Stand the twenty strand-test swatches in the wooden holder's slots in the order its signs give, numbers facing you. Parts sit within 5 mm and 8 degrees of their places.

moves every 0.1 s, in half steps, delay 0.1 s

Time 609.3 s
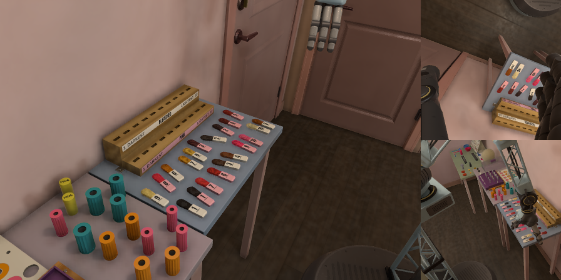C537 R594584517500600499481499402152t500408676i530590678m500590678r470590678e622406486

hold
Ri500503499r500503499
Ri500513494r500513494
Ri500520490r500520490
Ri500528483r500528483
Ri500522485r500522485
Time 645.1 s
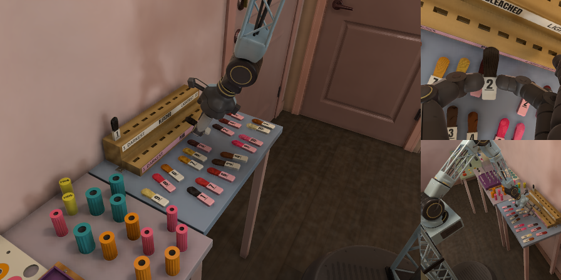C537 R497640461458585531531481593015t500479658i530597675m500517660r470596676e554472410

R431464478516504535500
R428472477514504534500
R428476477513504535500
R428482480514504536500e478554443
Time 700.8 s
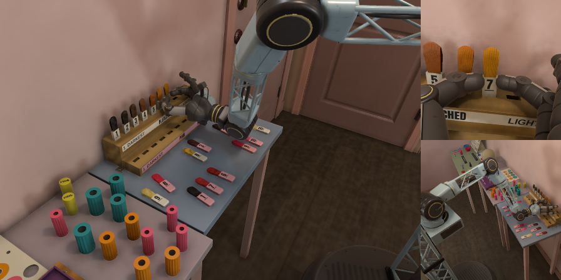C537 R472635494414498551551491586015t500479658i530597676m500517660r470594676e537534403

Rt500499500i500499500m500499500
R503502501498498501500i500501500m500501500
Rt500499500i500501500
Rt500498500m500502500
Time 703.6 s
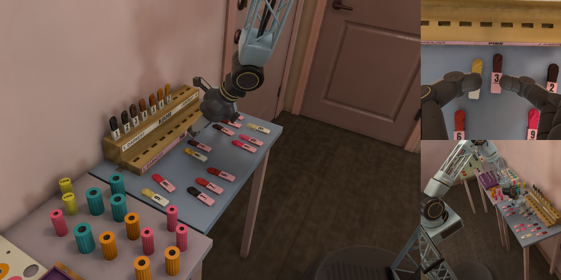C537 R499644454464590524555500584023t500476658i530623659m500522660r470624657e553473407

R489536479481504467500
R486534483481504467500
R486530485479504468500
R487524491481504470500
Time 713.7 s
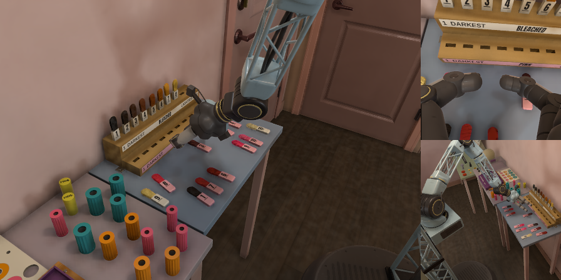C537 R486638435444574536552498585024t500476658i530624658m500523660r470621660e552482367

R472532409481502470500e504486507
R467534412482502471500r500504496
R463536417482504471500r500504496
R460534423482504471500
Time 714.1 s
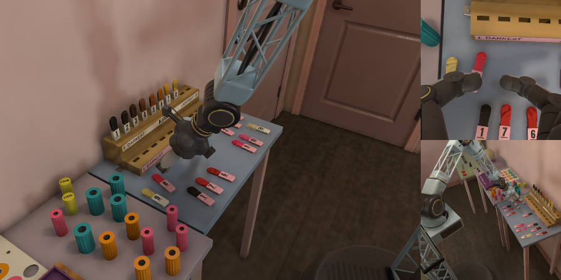C537 R480646415462589527554497584024t500476658i530624657m500523660r470622660e552482367

R461532435482502471500r500503497
R466530448482502471500
R473524462483504473500
R480518477485502476500
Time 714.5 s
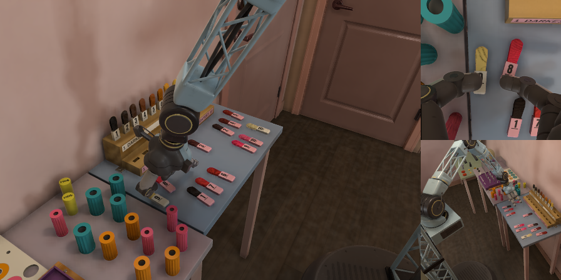C537 R474652404480596518556496583024t500476658i530624657m500523660r470621660e549486373

R488512489488502484500r500503497
R495506496492502491500
hold
Rr500503497
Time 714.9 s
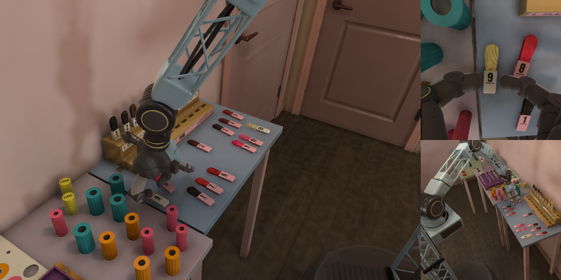C537 R472654401491599511557496582024t500476658i530624657m500523660r470620661e545491381

hold
Rr500503497
R500504500r500503497
R499512503r500503497
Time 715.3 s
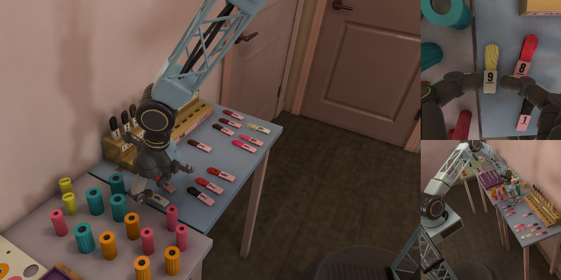C537 R472654401490599511557496582024t500476658i530624657m500523660r470618663e545492381

R499522503r500503497
R499524503
R500522500
R500518500r500506495
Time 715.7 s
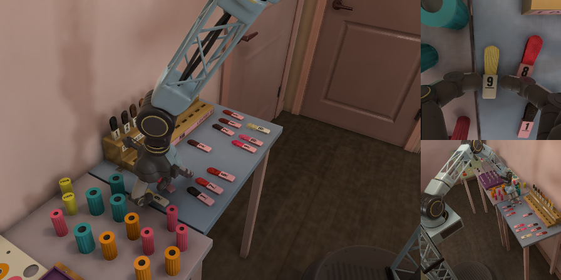C537 R472659401491599511557496582024t500476658i530624657m500523660r470616665e544496381

R500512500r500506495
hold
R500500500r500505496
Rr500505496
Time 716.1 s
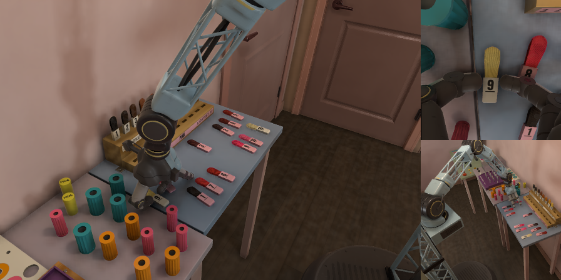C537 R472661401490599511557496582024t500476658i530624657m500523660r470619662e543497381

Rr500505496
Rt500502500m500497500r500504496
R500500500502500499500t500505500m500495500
Rm500495500
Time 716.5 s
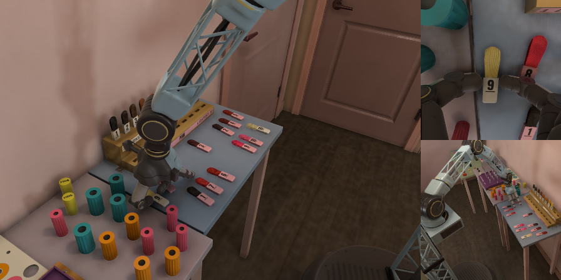C537 R472661401491599511557496582020t500477658i530624657m500520660r470622660e543497381

R500500500503500498500t500504500m500495500
Rt500499500m500499500
R500500500503502498500t500500499i500498502m500496498r500503497
R500500500503502498500t500501498i500493506m500495497r500500499
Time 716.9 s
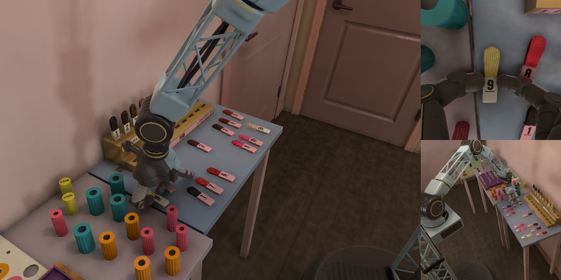C537 R472661401492599513557494582015t500479658i530624657m500518660r470620661e544498378

R499498498503500498500r500498502
R499496498503500498500t500504499i500492506m500495498r500498502
R500494500t500504498i500492506m500494497r500497502
R503490501502500503500t500505498i500492506m500493497r500496503
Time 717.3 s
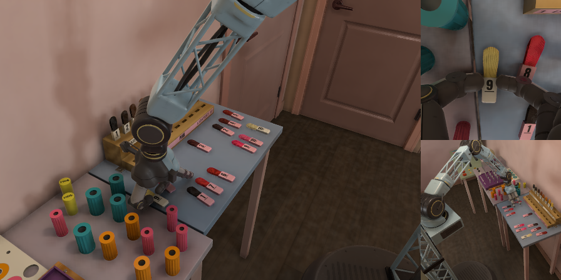C537 R471660401494599515557491582015t500479658i530615665m500517660r470616665e544499376

R505484504505500508500i500492505m500492497r500495504
R506478510509498513500i500492505r500493505
R511470517510496520500i500492505r500495503
R514462534513498525500i500492505r500497502
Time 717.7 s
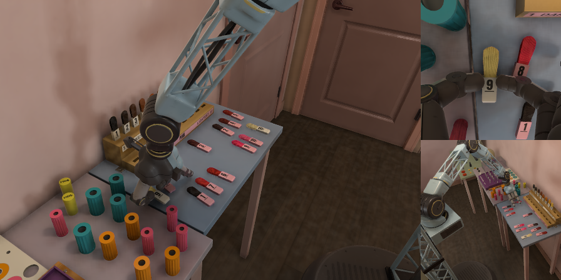C537 R472656403484597520557492582015t500479658i530605671m500517660r470607671e547493371

R520454549515498526500t500505497i500493504
R523450561515496526500
R523448576515496526500
R524450585515498526500i500498501m500492496
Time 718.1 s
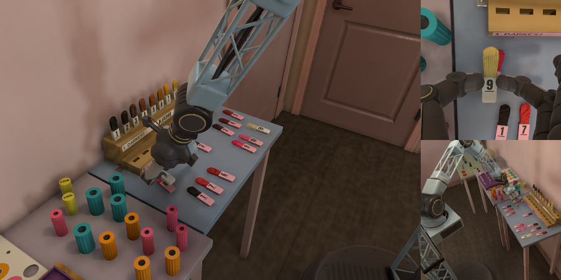C537 R477645417465589529556495583015t500479658i530599675m500517661r470606672e552483366

R520450590516498525500e512486485
R516454592516498525500e506498484
R513456594516498528500e498506494
R510462596516498528500
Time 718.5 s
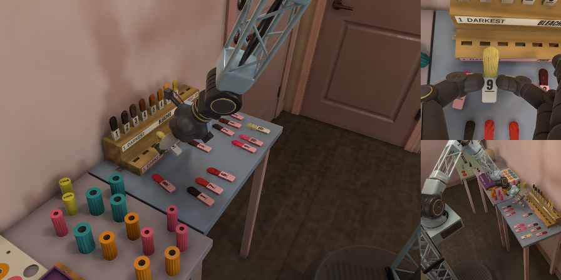C537 R479636434450579536555497583015t500479658i530598675m500517660r470606672e553481365

R509470599517498527500
R509478596516498525500
R510486596516498525500e474552519
R509490599517498527500e470568519
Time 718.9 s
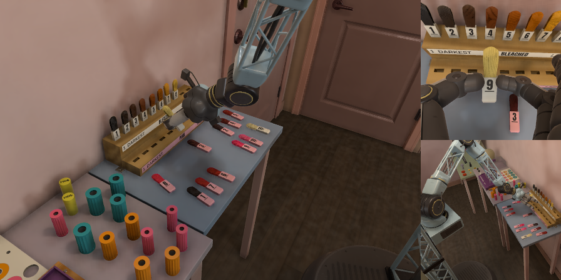C537 R481628458434561544554498584015t500479658i530598675m500517660r470606672e549487370

R509498596517498527500e467578531
R508502597516498528500e467584541
R509506599516500528500e468588547
R509506599516500528500e471592554
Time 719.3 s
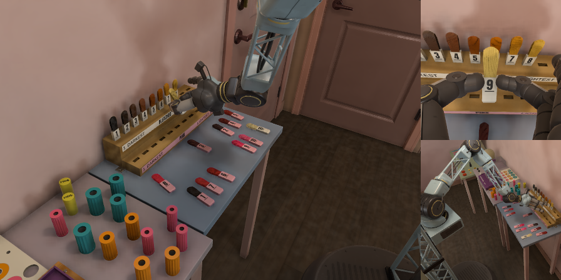C537 R483628479423542549553498585015t500479658i530598675m500517660r470606672e542504379

R508506597517498527500e475596557
R507506596517498527500e480598561
R506508591517498527500e486596566
R504508581516498528500e491592560
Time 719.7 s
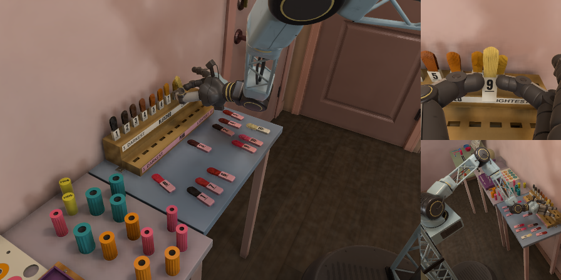C537 R484628499417520551552498585015t500479658i530598675m500517660r470606672e538523392

R501510568515498526500
R497508552516500525500
R497508535516500525500
R495508522512500523500
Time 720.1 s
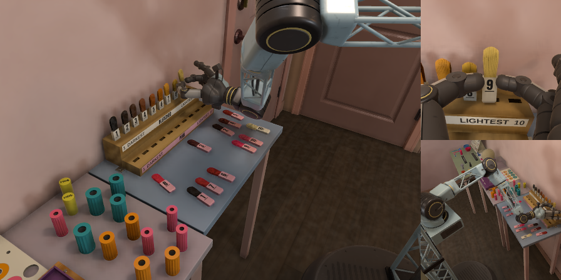C537 R483629511414498552552498586015t500479658i530598675m500517660r470606672e538540403

R496506512508500516500
R496502505505500508500
hold
R499500498501500502500
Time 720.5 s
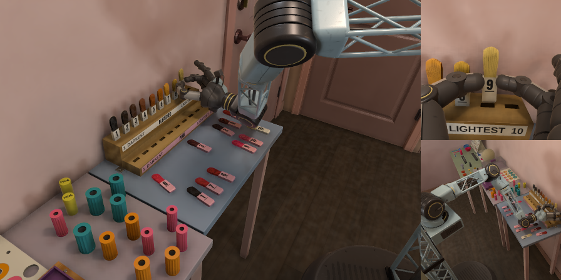C537 R483630513415490551552498586015t500479658i530598675m500517660r470606672e538545406

R500500500
Re500504493
hold
hold
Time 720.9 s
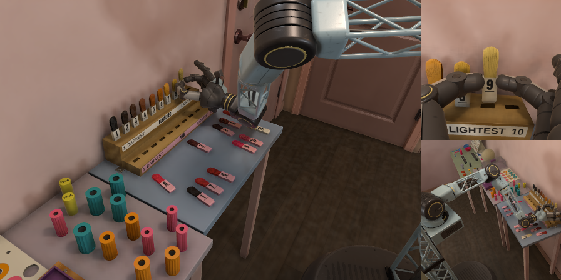C537 R483630513415489551552498585015t500479658i530598675m500517660r470606672e538546405

R499506498500502500500
R499512498498504501500
R499516498
R500516500500502500500
